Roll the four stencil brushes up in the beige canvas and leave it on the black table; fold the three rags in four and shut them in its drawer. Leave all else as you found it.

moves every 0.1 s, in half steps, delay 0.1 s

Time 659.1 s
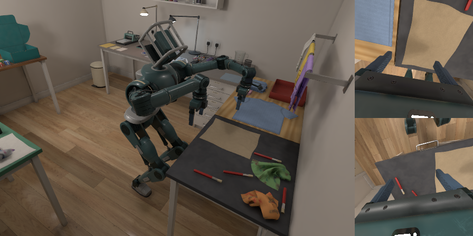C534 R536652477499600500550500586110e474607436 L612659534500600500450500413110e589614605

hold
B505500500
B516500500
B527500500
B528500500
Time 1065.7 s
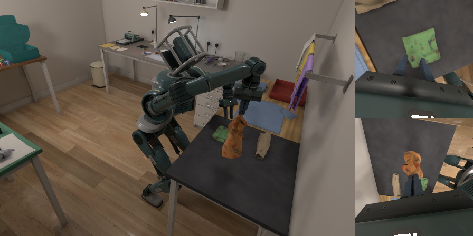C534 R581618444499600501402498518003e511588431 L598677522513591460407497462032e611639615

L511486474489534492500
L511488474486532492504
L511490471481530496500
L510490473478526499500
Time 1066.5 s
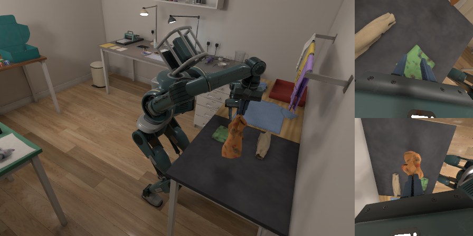C534 R581618444499600501402499518003e511588431 L602673509493572430400494503036e607643621

L506492465471522506500
L507492463471522506500
L508492461469522505500
L506492460469522505500
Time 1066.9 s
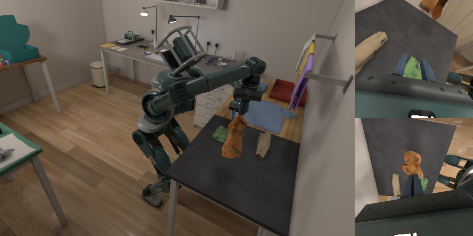C534 R581618444499600501402498518003e511588431 L604672502480556420402492519036e607649620

L505494459472522505500
L503494458472522505500
L503494458469520505500
L503496458469520505500
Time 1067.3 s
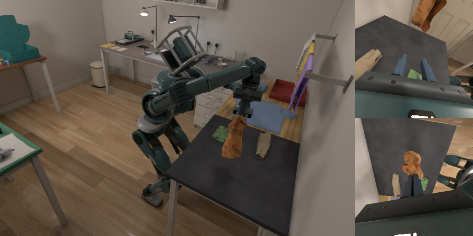C534 R581618444499600501402498518003e511588431 L605670493465537414407494536036e609659613

L505496459472520505500
L504496464476518502500
L501498471482514502500
L501500478486508502500
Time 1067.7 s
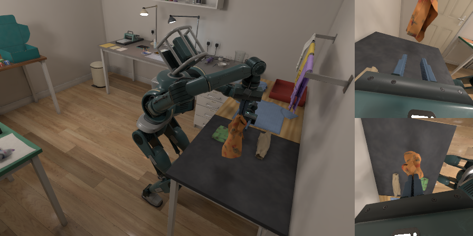C534 R581618444499600501402498518003e511588431 L605670484451519415413500549036e609669602

L501500488492504501500
Le502498497
hold
hold
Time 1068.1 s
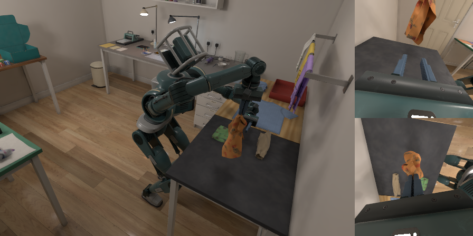C534 R581618444499600501402498518003e511588431 L606670483450517415414501550036e609670600

R502500501498494499500 L497498500502500501504
R502500501498488499500 L494496498
R500500500500484500500 L491496496
R501500498500482500500 L491496496
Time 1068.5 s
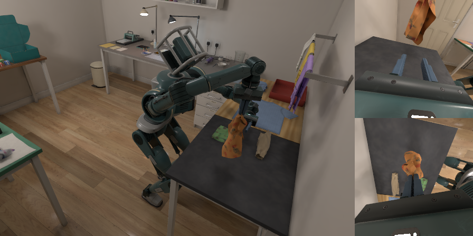C534 R581618444499600500401499510003e512588430 L604669483450517415414500550040e609670600

R502500497501480498500 L488494496
R503500500501478498500e498496503 L488494496
R501500498500478500500 L488494496
R502498501498480499500e498492506 L488494496
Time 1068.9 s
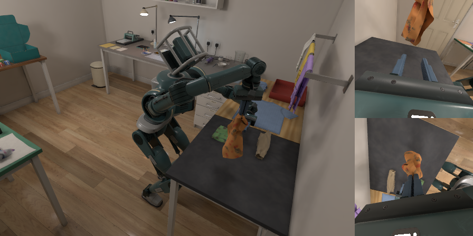C534 R581618444499600500400499494003e512588431 L602668482450517415414500550040e609669600

R501500498498480499500 L488494496
R500500500500478500500 L488492496
R501500498500478500500 L488494496
R501500498500480500500 L488494496
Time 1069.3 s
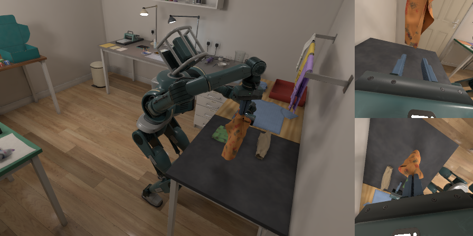C534 R582618443500600500403500476003e512588431 L599667481450517415414500550040e609669600

R501500498500480500500 L488494496
R503500500500480500500 L488494496
R503500500498480499500 L490494497
R503500500498478499500 L490494497
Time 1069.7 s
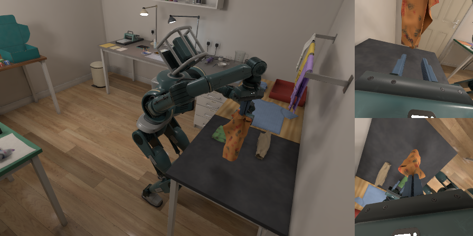C534 R582618443500600499408500462003e512589430 L596665480450517415414500550040e610668600

R501500498500478500500 L488494496
R501500498500480500500 L489494495
R500500500500482500500e498496503 L489494495
R500500500500484500500 L490494497
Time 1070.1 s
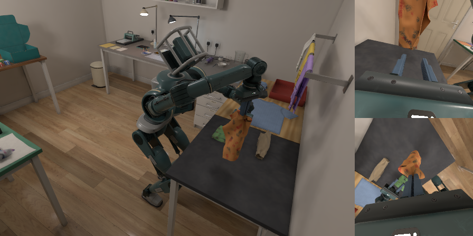C534 R582619443500600500414500450003e513589430 L594664479450517415414500550040e610668599

R502498501500486500500e496492505 L491496499
R503498500500490500500 L496498499503500500500
hold
L500500500500500500500
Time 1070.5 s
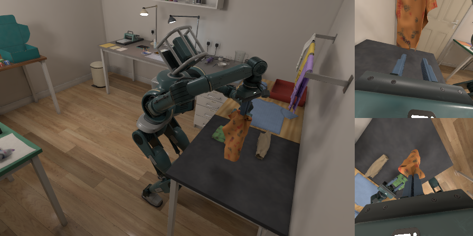C534 R583618443500600500418500443003e512588431 L593663479450518415414499550040e611667599

hold
hold
hold
hold
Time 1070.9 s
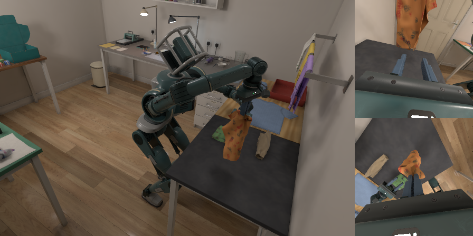C534 R583618443500600500418500443003e512588431 L593663479450518415414500550040e610667599

hold
hold
hold
hold
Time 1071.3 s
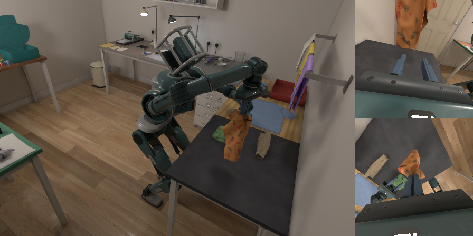C534 R583618443500600500418500443003e512588431 L593663479450518415414500550040e610667599

hold
hold
hold
hold
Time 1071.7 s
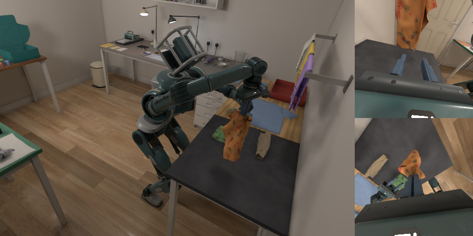C534 R583618443500600500418500443003e512588431 L593663479450518415414500550040e610667599

hold
hold
hold
hold
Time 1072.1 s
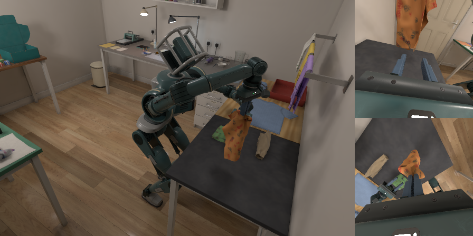C534 R583618443500600500418500443003e512588431 L593663479450518415414500550040e610667599

hold
hold
hold
hold
